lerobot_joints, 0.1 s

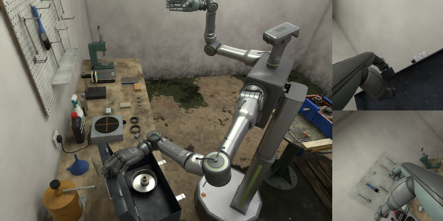R joints 81 21 100 44 -80 102, 705 -6 827, 20 98 -5, 98 -20 2, 114, tips 18 -13 147, 25 124 148, 5 125 149, -15 125 145, -33 123 122. L joints -15 82 106 -5 -86 101, 451 882 310, 19 70 -69, -18 -67 -72, 53, tips 18 -20 148, 28 -90 149, 8 -91 149, -12 -48 78, -26 -46 71. Torso joints 897. Camera -31 1230 1125, 41 -66 -62, -83 -56 5
{"right_j1.pos": 80.8, "right_j2.pos": 21.1, "right_j3.pos": 100.3, "right_j4.pos": 44.0, "right_j5.pos": -80.3, "right_j6.pos": 101.9, "right_grip.pos": 100, "right_thumb_x.pos": 17.7, "right_thumb_y.pos": -12.6, "right_thumb_z.pos": 147.0, "right_index_x.pos": 25.1, "right_index_y.pos": 124.1, "right_index_z.pos": 148.4, "right_middle_x.pos": 4.7, "right_middle_y.pos": 124.6, "right_middle_z.pos": 149.1, "right_ring_x.pos": -14.9, "right_ring_y.pos": 125.1, "right_ring_z.pos": 144.7, "right_little_x.pos": -33.4, "right_little_y.pos": 123.0, "right_little_z.pos": 122.4, "left_j1.pos": -14.6, "left_j2.pos": 81.8, "left_j3.pos": 106.0, "left_j4.pos": -5.2, "left_j5.pos": -85.6, "left_j6.pos": 101.0, "left_grip.pos": 46, "left_thumb_x.pos": 17.8, "left_thumb_y.pos": -19.7, "left_thumb_z.pos": 148.3, "left_index_x.pos": 28.3, "left_index_y.pos": -90.4, "left_index_z.pos": 149.5, "left_middle_x.pos": 7.8, "left_middle_y.pos": -90.6, "left_middle_z.pos": 149.1, "left_ring_x.pos": -11.6, "left_ring_y.pos": -47.8, "left_ring_z.pos": 78.5, "left_little_x.pos": -25.5, "left_little_y.pos": -46.2, "left_little_z.pos": 71.1, "t1.pos": 896.8}

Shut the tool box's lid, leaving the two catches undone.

{"right_j1.pos": 80.8, "right_j2.pos": 21.2, "right_j3.pos": 100.4, "right_j4.pos": 44.0, "right_j5.pos": -80.4, "right_j6.pos": 102.0, "right_grip.pos": 100, "right_thumb_x.pos": 17.7, "right_thumb_y.pos": -12.6, "right_thumb_z.pos": 147.0, "right_index_x.pos": 25.1, "right_index_y.pos": 124.1, "right_index_z.pos": 148.4, "right_middle_x.pos": 4.7, "right_middle_y.pos": 124.6, "right_middle_z.pos": 149.1, "right_ring_x.pos": -14.9, "right_ring_y.pos": 125.1, "right_ring_z.pos": 144.7, "right_little_x.pos": -33.4, "right_little_y.pos": 122.9, "right_little_z.pos": 122.4, "left_j1.pos": -16.0, "left_j2.pos": 82.3, "left_j3.pos": 107.6, "left_j4.pos": -5.4, "left_j5.pos": -86.6, "left_j6.pos": 102.4, "left_grip.pos": 41, "left_thumb_x.pos": 17.8, "left_thumb_y.pos": -20.7, "left_thumb_z.pos": 148.4, "left_index_x.pos": 28.3, "left_index_y.pos": -89.4, "left_index_z.pos": 149.5, "left_middle_x.pos": 7.8, "left_middle_y.pos": -89.6, "left_middle_z.pos": 149.1, "left_ring_x.pos": -12.6, "left_ring_y.pos": -47.8, "left_ring_z.pos": 78.5, "left_little_x.pos": -24.5, "left_little_y.pos": -46.2, "left_little_z.pos": 71.1, "t1.pos": 896.9}
